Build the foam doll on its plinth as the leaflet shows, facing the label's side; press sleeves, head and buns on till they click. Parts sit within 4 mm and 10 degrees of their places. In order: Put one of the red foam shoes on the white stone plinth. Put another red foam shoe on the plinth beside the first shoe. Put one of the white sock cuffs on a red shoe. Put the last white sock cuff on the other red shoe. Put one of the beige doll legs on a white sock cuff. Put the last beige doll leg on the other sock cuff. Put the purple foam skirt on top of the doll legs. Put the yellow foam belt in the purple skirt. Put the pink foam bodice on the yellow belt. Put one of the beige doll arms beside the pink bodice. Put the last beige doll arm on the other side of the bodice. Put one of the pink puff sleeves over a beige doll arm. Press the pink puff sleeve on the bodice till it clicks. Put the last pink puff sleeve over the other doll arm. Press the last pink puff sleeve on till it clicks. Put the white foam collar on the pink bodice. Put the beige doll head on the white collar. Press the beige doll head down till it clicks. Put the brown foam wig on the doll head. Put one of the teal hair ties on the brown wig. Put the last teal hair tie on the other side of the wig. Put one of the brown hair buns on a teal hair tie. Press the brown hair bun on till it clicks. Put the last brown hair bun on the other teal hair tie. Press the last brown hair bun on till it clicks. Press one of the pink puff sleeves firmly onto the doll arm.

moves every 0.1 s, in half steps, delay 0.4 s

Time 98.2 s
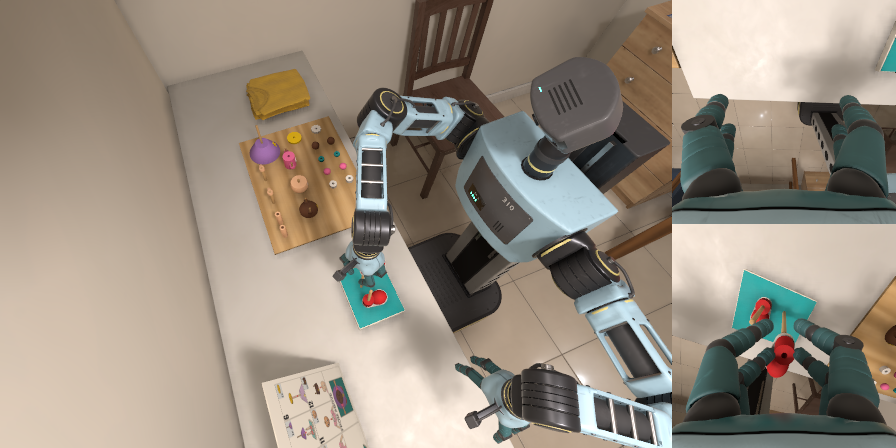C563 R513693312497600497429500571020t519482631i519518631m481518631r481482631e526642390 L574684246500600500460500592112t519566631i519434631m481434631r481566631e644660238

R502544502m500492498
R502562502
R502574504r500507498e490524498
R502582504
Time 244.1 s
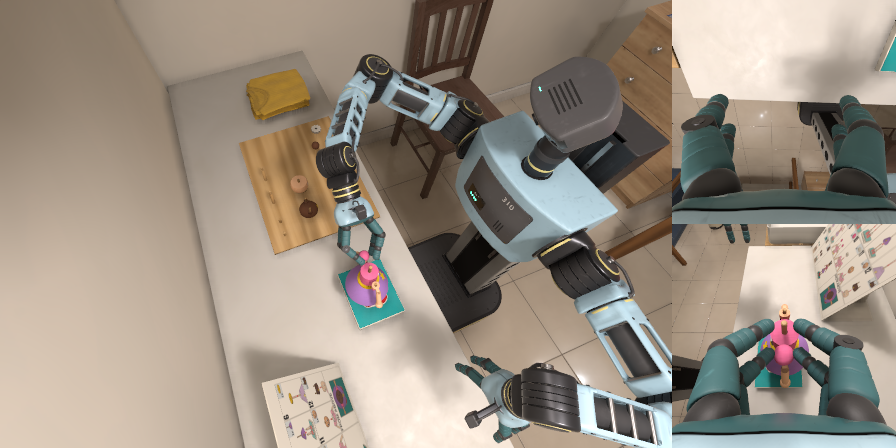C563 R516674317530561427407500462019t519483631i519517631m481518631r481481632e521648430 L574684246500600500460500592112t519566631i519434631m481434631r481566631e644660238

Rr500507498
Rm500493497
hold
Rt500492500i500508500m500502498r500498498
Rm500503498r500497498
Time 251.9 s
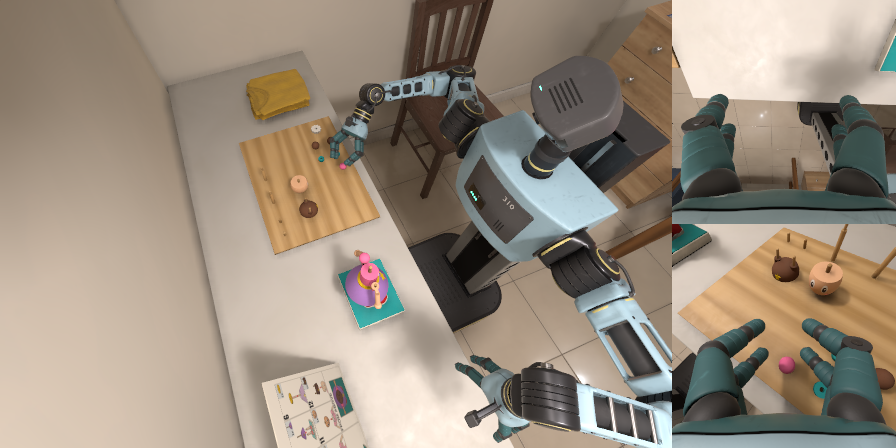C563 R502720422457561433416500554037t519473631i519527631m481527632r481474632e600691477 L574684246500600500460500592112t519566631i519434631m481434631r481566631e643660238

hold
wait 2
R502498498
hold
hold
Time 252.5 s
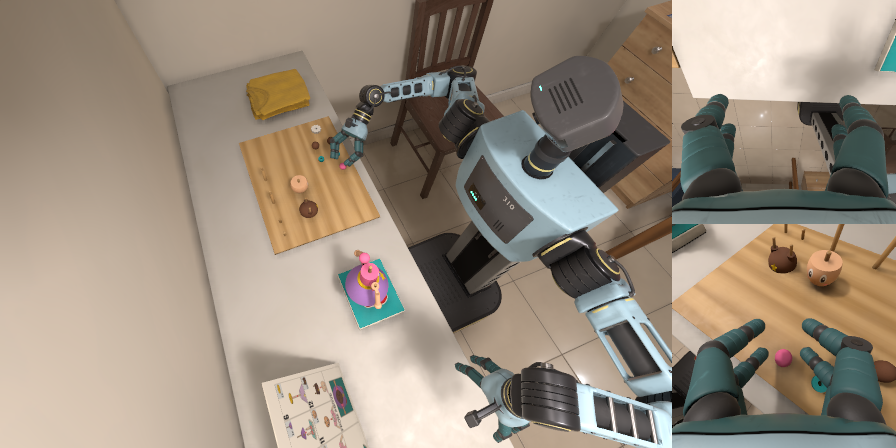C563 R502722423457561434416500554037t519473631i519527631m481527632r481474632e600690477 L574684246500600500460500592112t519566631i519434631m481434631r481566631e643660238

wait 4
R502510500
R502522500500500498500
R502530500
R502532500
R502528500
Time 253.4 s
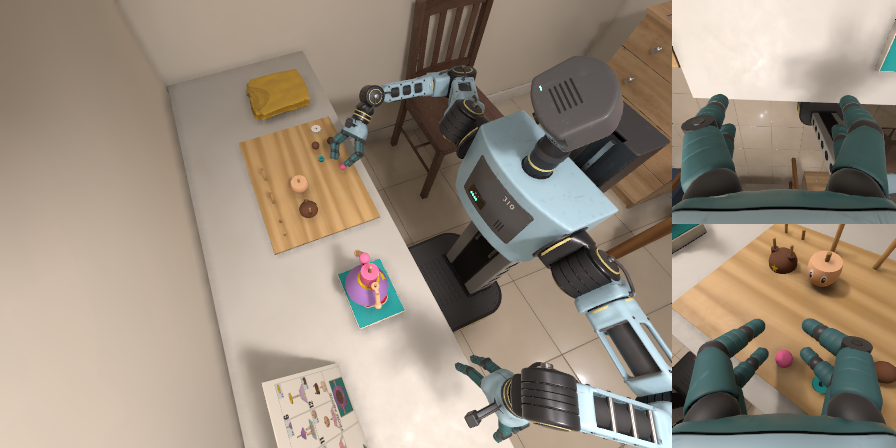C563 R502721423457561434416500554037t519473631i519527631m481527632r481474632e600690477 L574684246500600500460500592112t519566631i519434631m481434631r481566631e643660238

R502522502
R502514500
hold
hold
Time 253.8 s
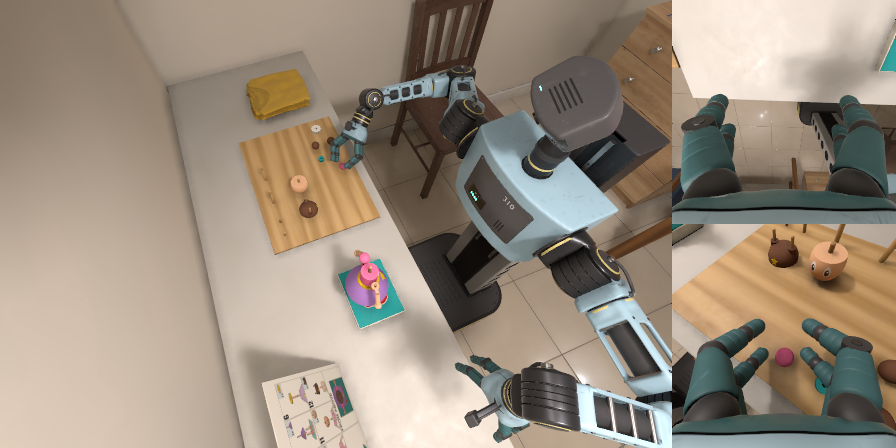C563 R502726423457562434416500554037t519473631i519527631m481527632r481474632e600690477 L574684246500600500460500592112t519566631i519434631m481434631r481566631e643660238

Rt500506500i500494500m500494500r500506500
hold
Rt500506500
Rt500506499i500494499m500493499r500507499
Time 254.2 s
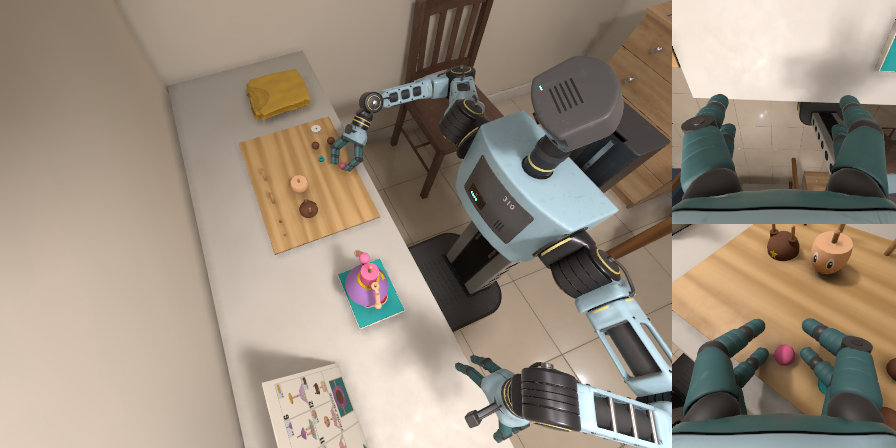C563 R502728423457562434416500554037t519473631i519526631m481527631r481474631e600691477 L574684246500600500460500592112t519566631i519434631m481434631r481566631e643660238

Rm500493499
Rt500504499i500494498m500493498r500507498
Rt500506498i500490497m500489497r500511497
Ri500491497m500489497r500510497
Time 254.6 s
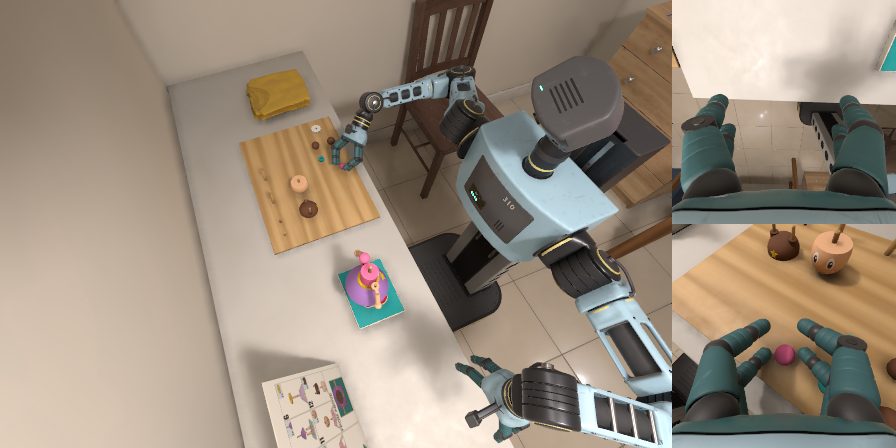C563 R502728423457562434416500554023t519481631i519520631m481523632r481479632e600691477 L574684246500600500460500592112t519566631i519434631m481434631r481566631e643660238

Rt500505499i500493498m500489497
Rt500496502i500506502m500497500r500499501
Rm500496500r500498501
Rr500498501
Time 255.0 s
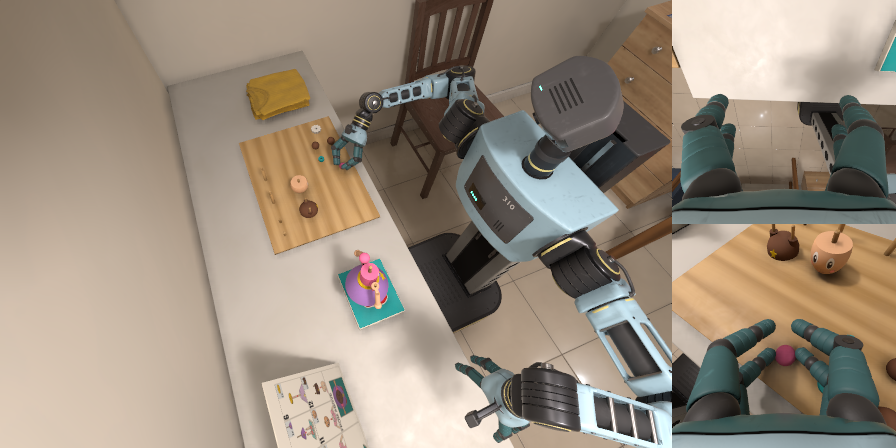C563 R502728423457562434416500554009t519486629i519512629m481521631r481484630e600691477 L574684246500600500460500592112t519566631i519434631m481434631r481566631e643660238

Rm500495500
hold
Rm500494500
Rm500494499r500499500
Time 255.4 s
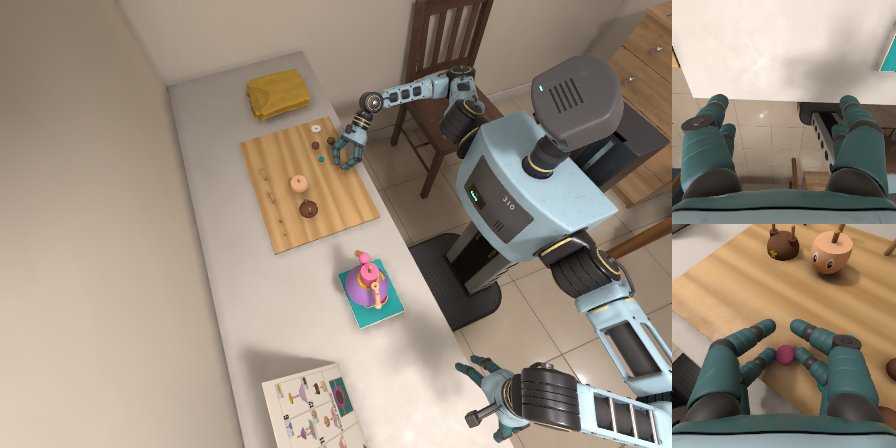C563 R502728423457562434416500554017t519483631i519516630m481520631r481483631e600691477 L574684246500600500460500592112t519566631i519434631m481434631r481566631e643660238

Rm500494499
Rm500493498
Rr500501500
hold
Rm500494498r500502500
hold
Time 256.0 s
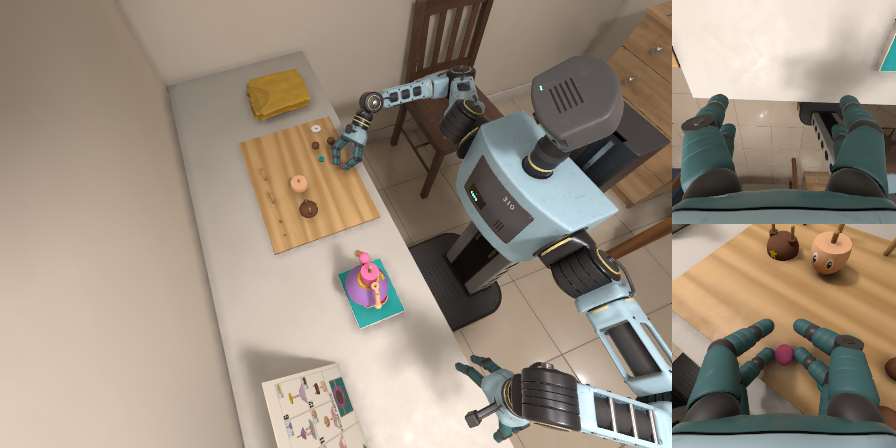C563 R502728423457562434416500555019t519482631i519517631m481519632r481481631e600691477 L574684246500600500460500592112t519566631i519434631m481434631r481566631e643660238

Rm500494498
Rm500494498
R500500500r500502499
R500484500
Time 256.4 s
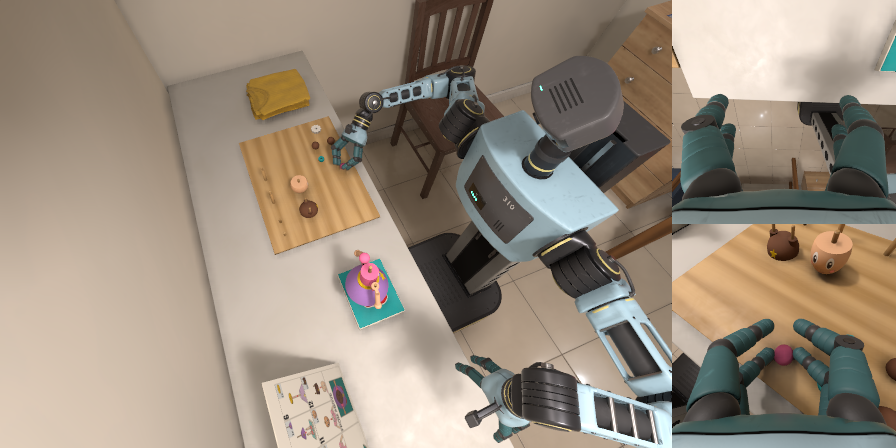C563 R502728423457562434416500554019t519482631i519517631m481518631r481481631e600691477 L574684246500600500460500592112t519566631i519434631m481434631r481566631e643660238

R500464498r500503499
R502432484500496500500
R505408464500488500500
R506400432500480502500r500505499
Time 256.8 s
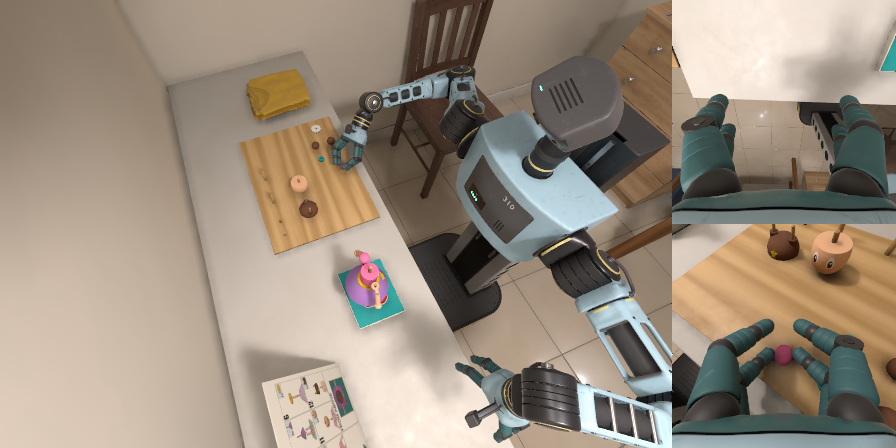C563 R502728423457562434416500554019t519482631i519517631m481517631r481481631e599690477 L574684246500600500460500592112t519566631i519434631m481434631r481566631e643660238

R509406406500472502500m500496499e430480514
R509414386498466500500r500506499e410480513
R510420376498462500500m500497499e394474511
R512424372498460500500e382464505
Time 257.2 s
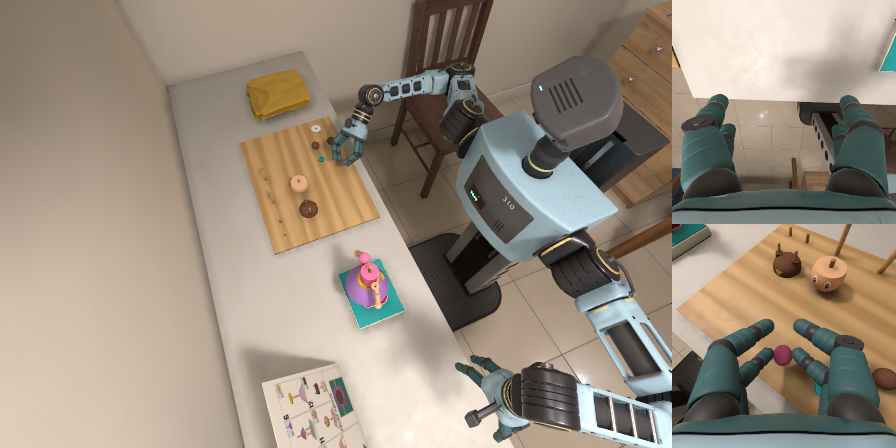C563 R502716418460562432414500551019t519482631i519518631m481516631r481480631e596687479 L574684246500600500460500592112t519566631i519434631m481434631r481566631e643660238

R512426372498460502500r500506499e378458497
R512424372498460502500r500506498
R512424372498460500500
R512424372498460500500
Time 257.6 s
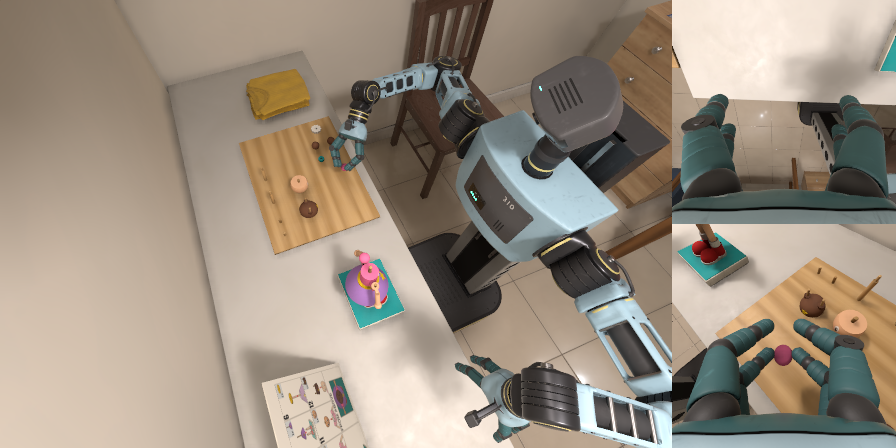C563 R503703400474562426406500533019t519482631i519518631m481517631r481481632e581683481 L574684246500600500460500592112t519566631i519434631m481434631r481566631e643660238

R512424372498460500500m500496499
R512424372498462500500
R512424372498462502500
R512426370498462502500
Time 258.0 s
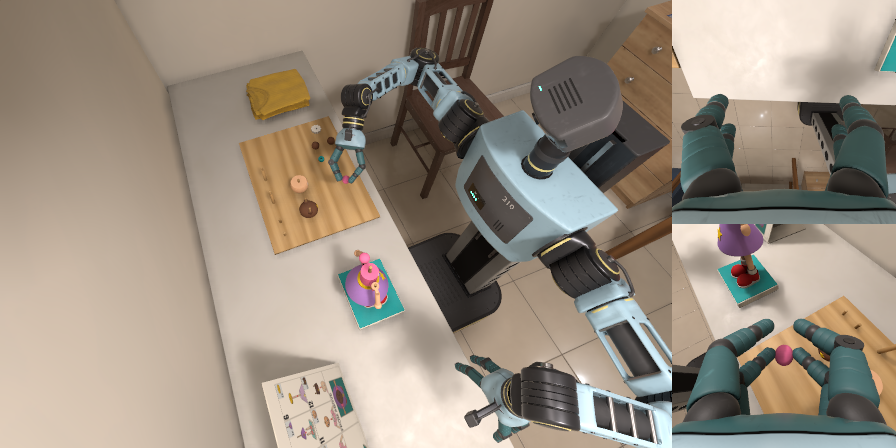C563 R505689377493562422400501509019t519482631i519518631m481518631r481483631e560674478 L574684246500600500460500592112t519566631i519434631m481434631r481566631e643660238

R512426370498460502500e403420395
R514428368498462500500e413424383
R516430368498466500500e425432378
R522440367496470500500e438444374
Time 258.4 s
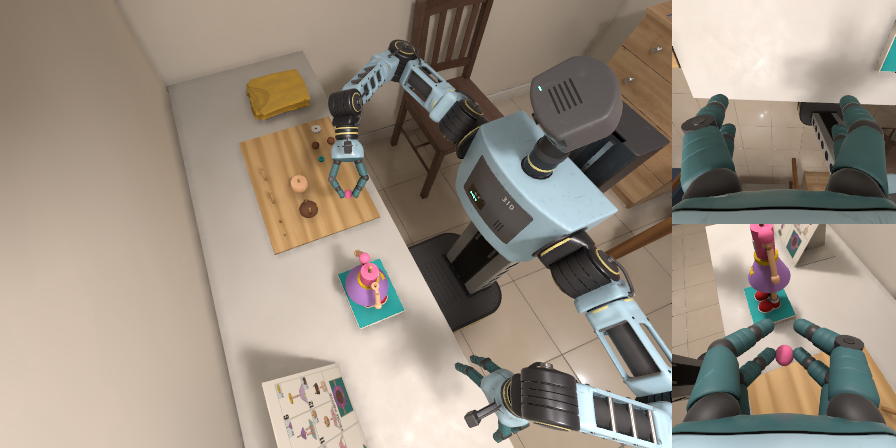C563 R507678357510563423401500487019t519482631i519518631m481518631r481483631e541661466 L574684246500600500460500592112t519566631i519434631m481434631r481566631e644660238

R530450365496476502500e450452375
R538464363496482502500e461460377
R546476361e471466379
R552486361498494500500e481470383
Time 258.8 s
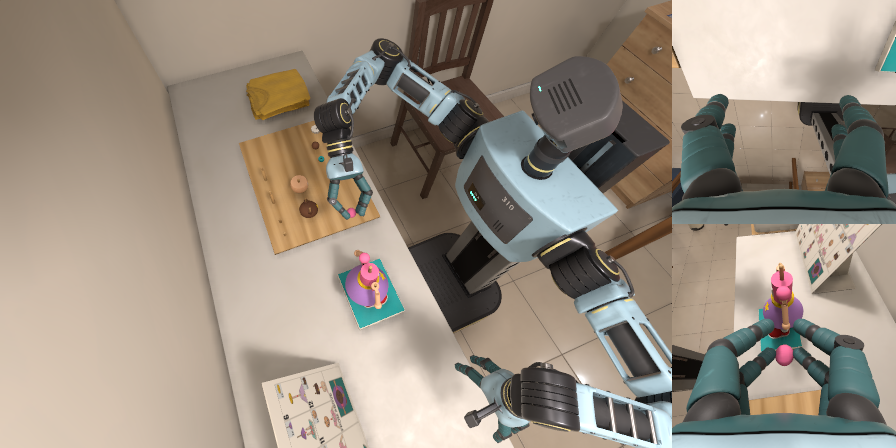C563 R510669338524563426405501470019t519482631i519518631m481518631r481483631e528650447 L574684246500600500460500592112t519566631i519434631m481434631r481566631e644660238

R554494363m500495499e489474384
R554504371r500504499e495480390
R549516383e501488402
R536528415m500495498
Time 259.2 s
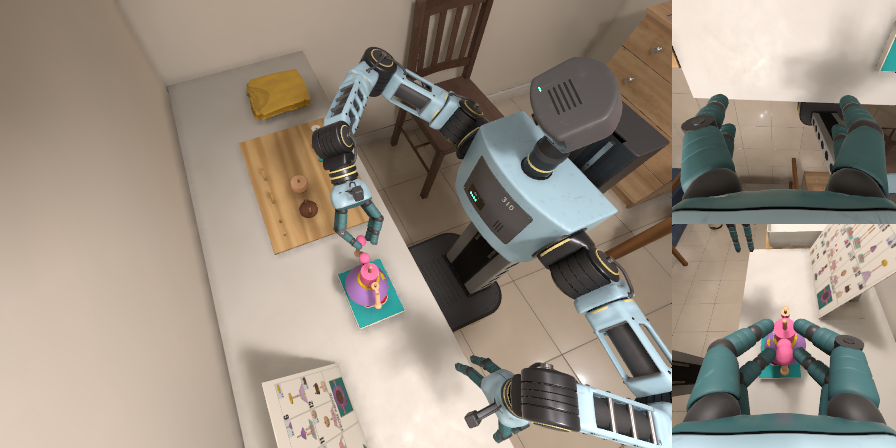C563 R516664316530562428407501462019t519482631i519518631m481518631r481483631e523643428 L574684246500600500460500592112t519566631i519434631m481434631r481566631e644660238

R521536449
R509532478
Rm500495498
hold
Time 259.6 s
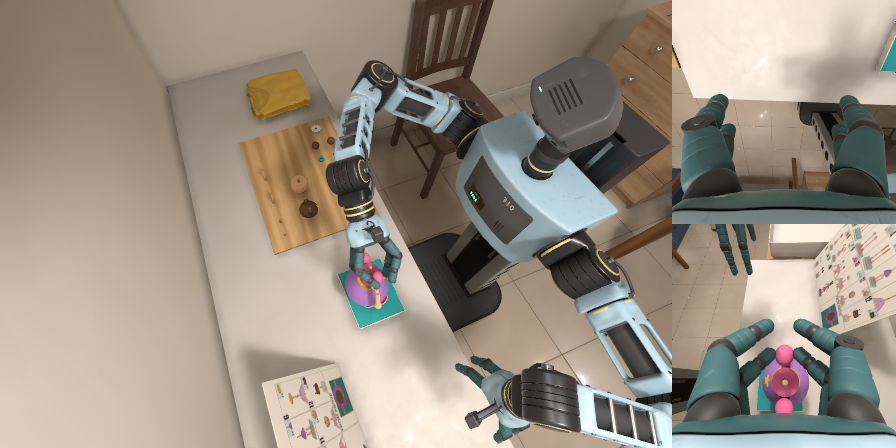C563 R524666297531563428408501461019t519482631i519518631m481518631r481483631e522640411 L574684246500600500460500592112t519566631i519434631m481434631r481566631e644660238

hold
hold
hold
Rm500495499
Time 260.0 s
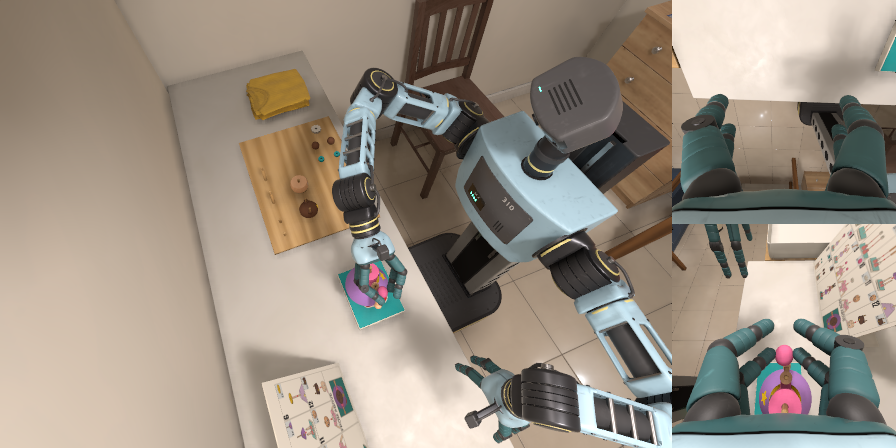C563 R525670294530562428408501462019t519482631i519518631m481518631r481483631e522642409 L574684246500600500460500592112t519566631i519434631m481434631r481566631e644660238

R500498504
R500498506
hold
hold
hold
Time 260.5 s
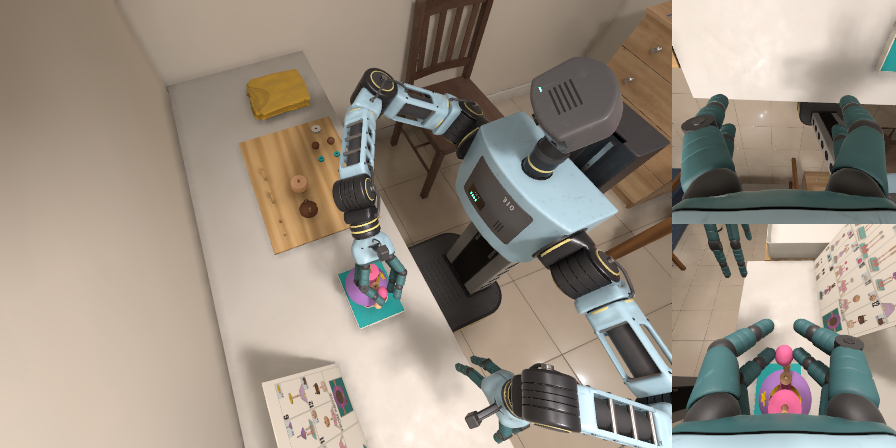C563 R525670294530562427408500462019t519482631i519518631m481518631r481483631e522642409 L574684246500600500460500592112t519566631i519434631m481434631r481566631e644660238

Rr500504498
hold
hold
hold
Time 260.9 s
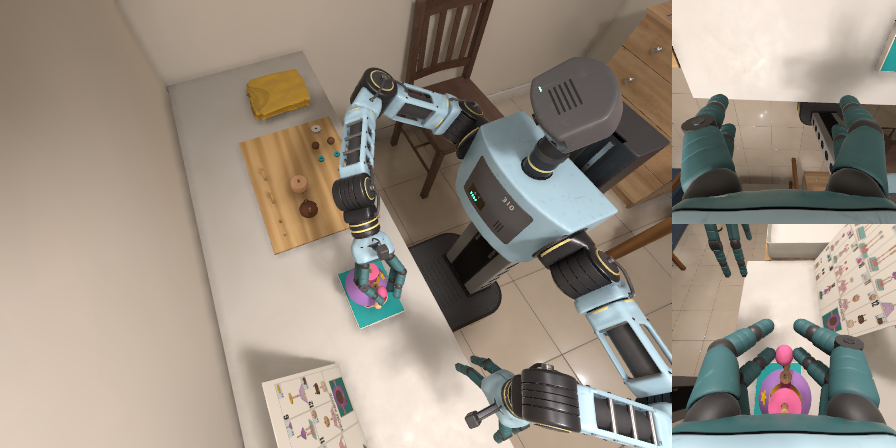C563 R525670294530562427408500462019t519482631i519518631m481518631r481483631e522642409 L574684246500600500460500592112t519566631i519434631m481434631r481566631e644660238

hold
R496502514r500504499
R489504526
R485506536
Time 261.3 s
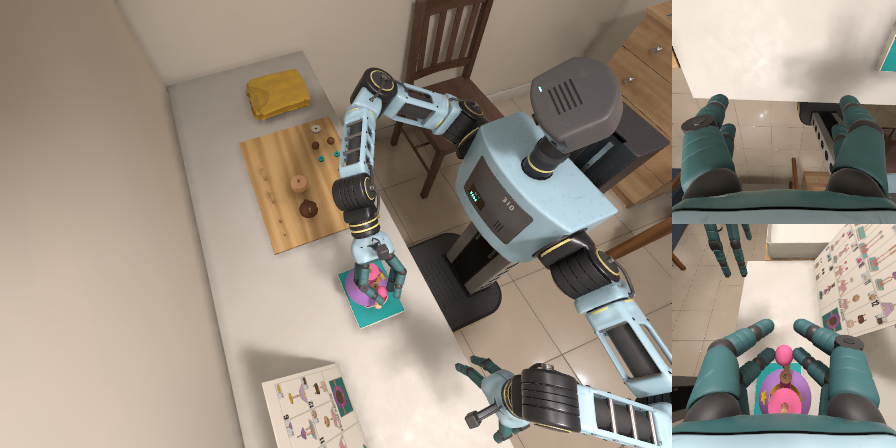C563 R525670294530562427408500462019t519482631i519518631m481518631r481482631e522642409 L574684246500600500460500592112t519566631i519434631m481434631r481566631e644660238

R485508536
R489510526500500502500
R496514516
R500520508r500504499
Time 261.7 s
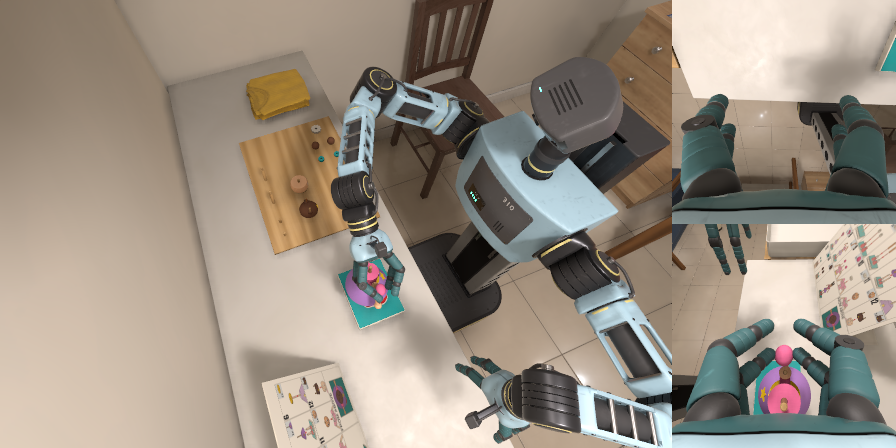C563 R524670297530562427407500462019t519482631i519518631m481517631r481482631e521643412 L574684246500600500460500592112t519566631i519434631m481434631r481566631e644660238

R502522504500500500500
R502520504r500505499
R504514504m500494498
Rr500506499
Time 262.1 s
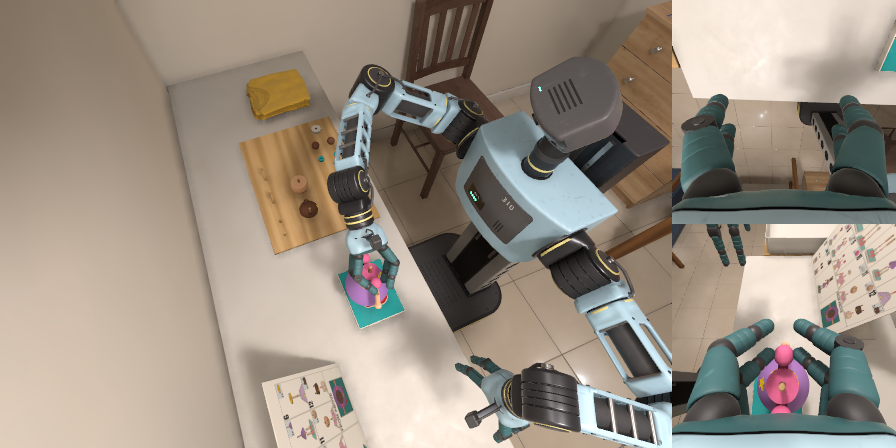C563 R522673300530562427407500462019t519482631i519518631m481518631r481482631e521644415 L574684246500600500460500592112t519566631i519434631m481434631r481566631e644660238

hold
hold
Rr500507499
hold
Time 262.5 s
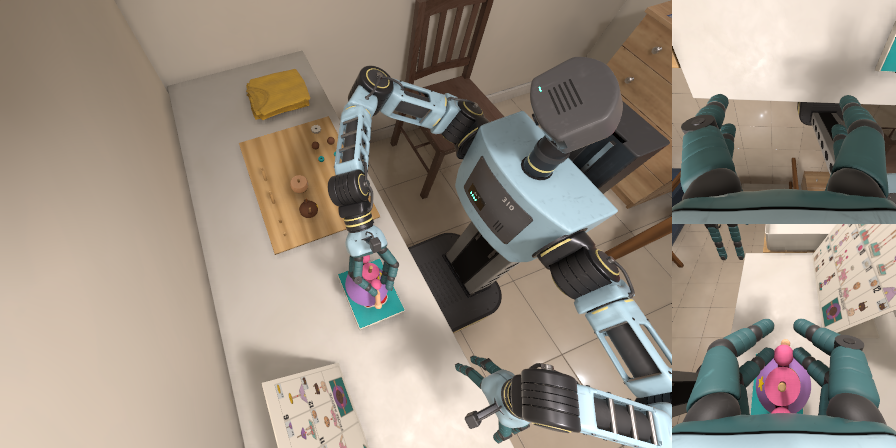C563 R522675300530562427407500462019t519482631i519518631m481518631r481481631e520645415 L574684246500600500460500592112t519566631i519434631m481434631r481566631e644660238

Rr500508498
hold
Rr500508497
Rt500492500i500508501m500502498r500499498
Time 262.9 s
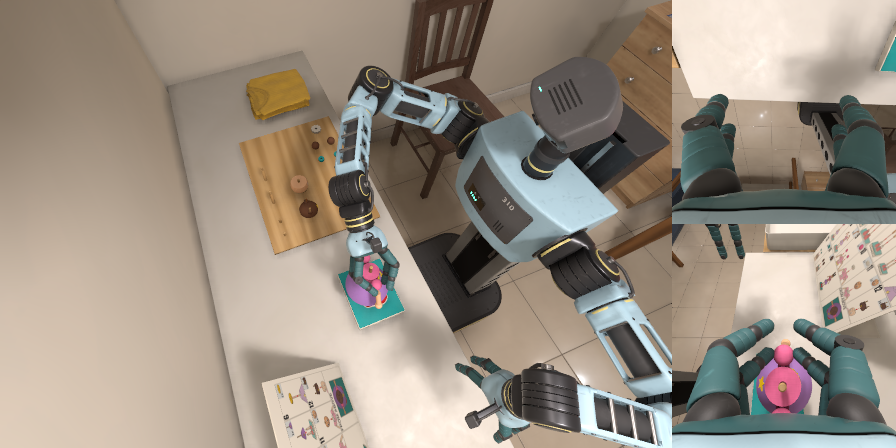C563 R523676300530562427407500462019t519482631i519518631m481518631r481481632e520645415 L574684246500600500460500592112t519566631i519434631m481434631r481566631e644660238

Rm500504498r500497498
Ri500507500m500504498r500496498
Rm500504499r500496499
Rm500504501r500496501
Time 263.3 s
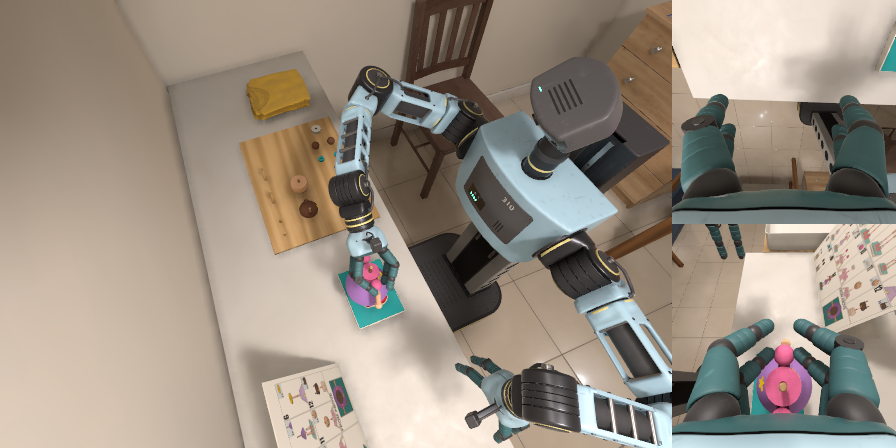C563 R523676300530562427407500462021t519481631i519519631m481519631r481481631e520645415 L574684246500600500460500592112t519566631i519434631m481434631r481566631e644660238

Rr500496501
R502496502
R502488502m500501501
R502480504t500504499i500496499m500496499r500504499
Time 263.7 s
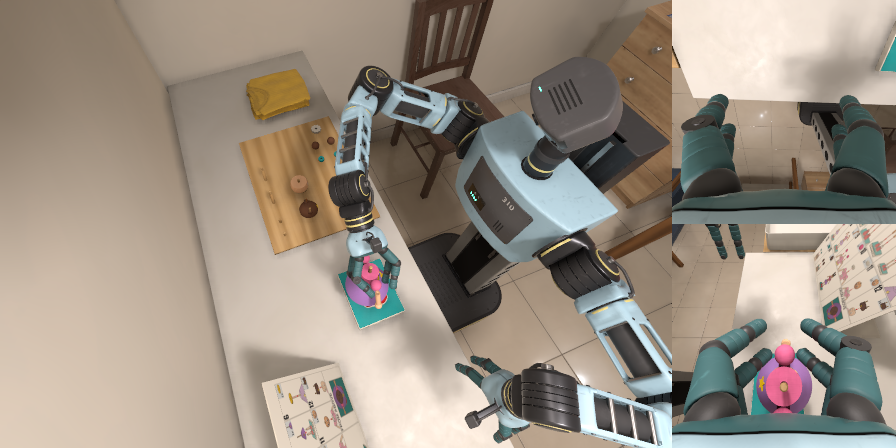C563 R523676300530562427407500462035t519474631i519525631m481524630r481477630e520645415 L574684246500600500460500592112t519566631i519434631m481434631r481566631e644660238

R502474504t500514496i500481494m500481494r500519494
R502476504t500505499i500493499m500493499r500507499
R502482502t500514495i500479492m500479492r500521492
Rt500494502i500507503m500508503r500492503
R500496502t500494502
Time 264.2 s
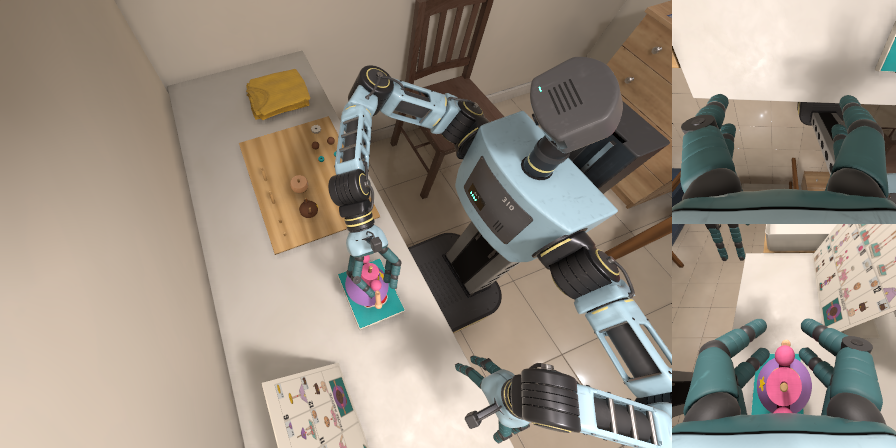C563 R523674300530562427407500462031t519476631i519524631m481524630r481476630e521644415 L574684246500600500460500592112t519566631i519434631m481434631r481566631e644660238

Rt500498504i500504505m500504505r500496505
Rt500502501i500499502m500500502r500500502
Rt500505500
Rt500506500i500495500m500495500r500505500
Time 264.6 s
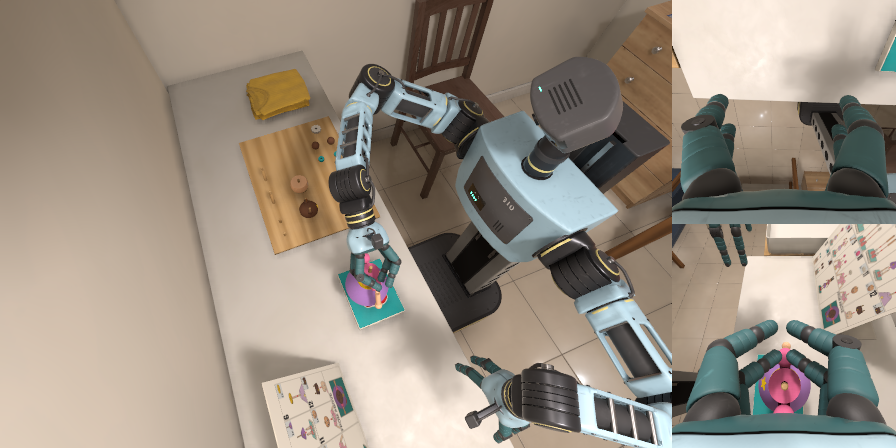C563 R523671300530562427407500462011t519484629i519512628m481512628r481488628e521643415 L574684246500600500460500592112t519566631i519434631m481434631r481566631e644660238

Rt500504499i500494498m500494498r500506498
Rt500514494i500480491m500480491r500521491
Rt500505498i500494498m500494498r500506498
Rt500512495i500484492m500484492r500516492
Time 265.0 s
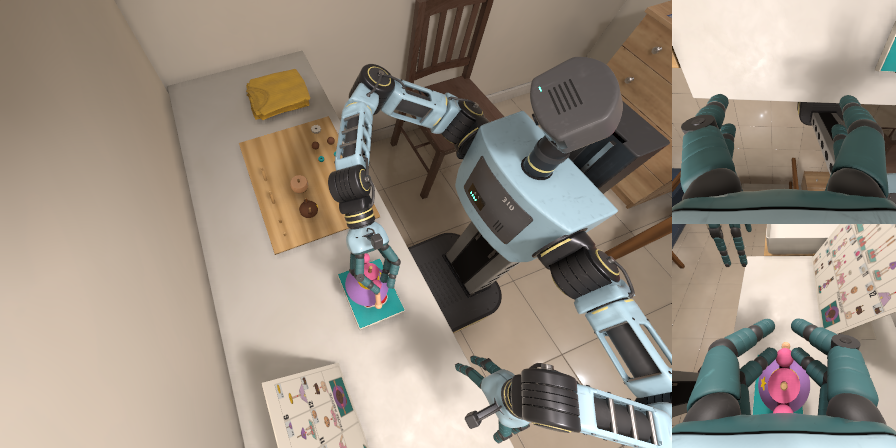C563 R523671300530562427407500462014t519484631i519514631m481516631r481485631e521644415 L574684246500600500460500592112t519566631i519434631m481434631r481566631e644660238

Rt500498501i500502501m500502501r500498501
Rt500498501i500501501m500501501r500499501
R502502504t500496502i500507503m500505503r500494503
R502510504i500505502r500496502
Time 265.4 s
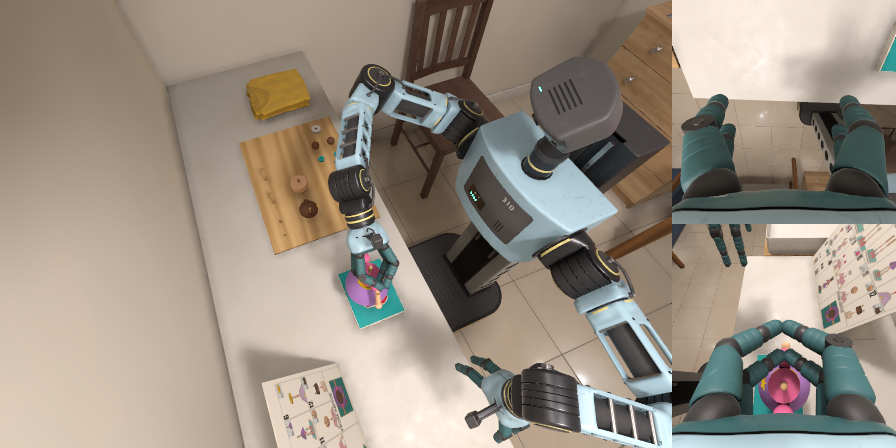C563 R523671300530562427407500462000t519493629i519505628m481506628r481494628e521644415 L574684246500600500460500592112t519566631i519434631m481434631r481566631e644660238

R502516504
R500520502i500502501
R500520502
R502520502
R502524504e498504500
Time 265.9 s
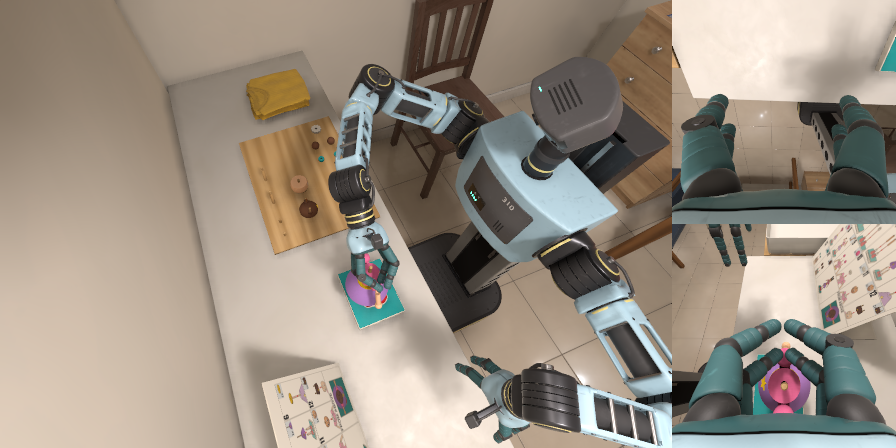C563 R523673300530562427407500462005t519489631i519510630m481510631r481490631e521644415 L574684246500600500460500592112t519566631i519434631m481434631r481566631e644660238

R500528504
R500528504
Rr500499501
R500518502
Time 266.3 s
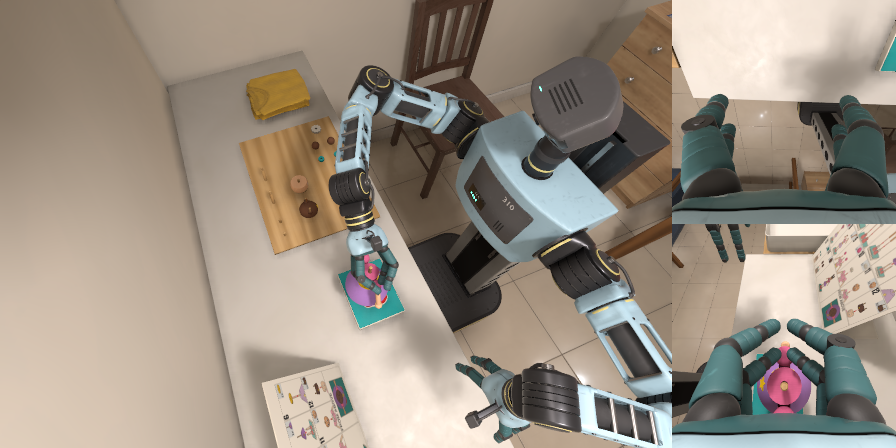C563 R523674300529562427407499462006t519489631i519511631m481511631r481489631e520645415 L574684246500600500460500592112t519566631i519434631m481434631r481566631e644660238

R498506502
R498492500
R500478500
R502472502m500498501r500500501
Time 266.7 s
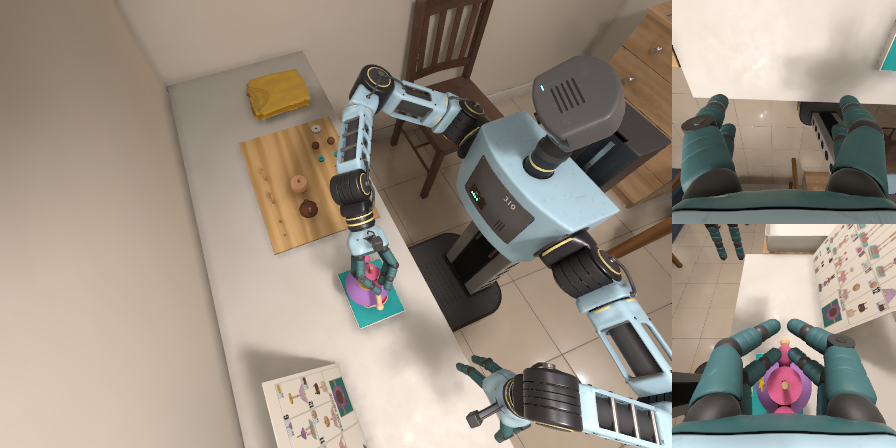C563 R523675300529561426407498462006t519489631i519511631m481512631r481489630e520645416 L575684246500600500460500592112t519566631i519434631m481434631r481566631e644660238

hold
Rm500499500
R504492504
Rm500501499r500500499
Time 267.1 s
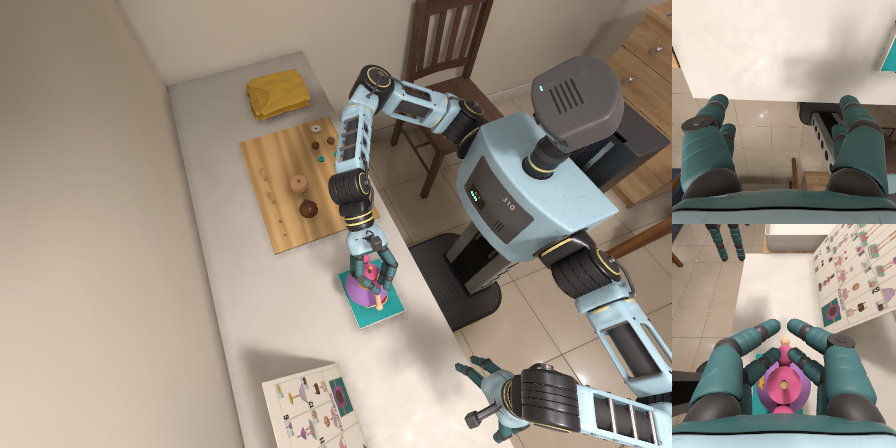C563 R522674300530562427407500462006t519489631i519511631m481512631r481488631e521644415 L574684246500600500460500592112t519566631i519434631m481434631r481566631e643660238

Rm500501500
R500496502
R502480504
R498462510
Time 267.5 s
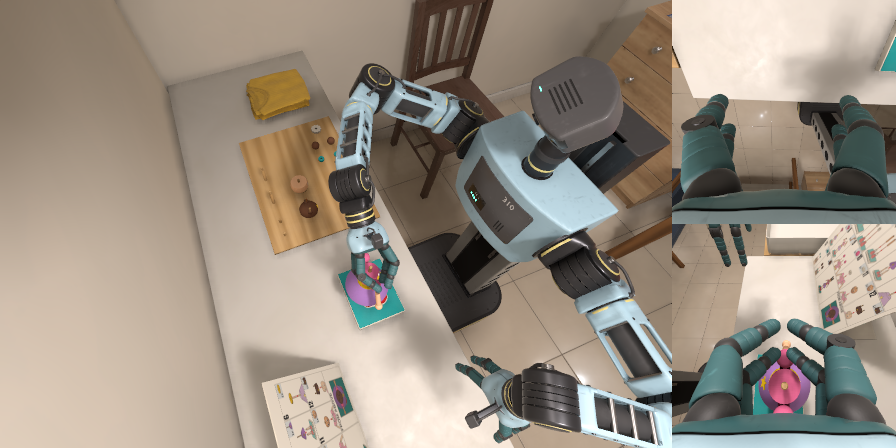C563 R523671300530562427407500462006t519489631i519511631m481510631r481489632e521643415 L574684246500600500460500592112t519566631i519434631m481434631r481566631e644660238

R487450538
R474450571e508492554
R459466605e510504584
R452484627e511516598
